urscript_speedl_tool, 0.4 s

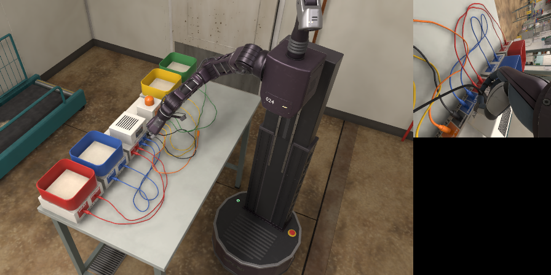R -202 1146 1182, -33 85 42, -49 23 -84, 3, tips 14 26 90, 16 46 92, 5 38 53, -8 36 46, -18 35 42. Base. Camera 1262, 3 70 71, 100 -4 0

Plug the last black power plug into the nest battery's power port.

speedl(in_tool([-0.030, 0.037, 0.051, -0.05, -0.02, -0.15]), a=5)
rq_move(255)
set_thumb([0.000, 0.000, 0.000])
set_index([0.000, 0.000, 0.000])
set_middle([0.000, 0.000, 0.000])
set_ring([0.000, 0.000, 0.000])
set_little([0.000, 0.000, 0.000])
set_base([0.000, 0.000, 0.000])
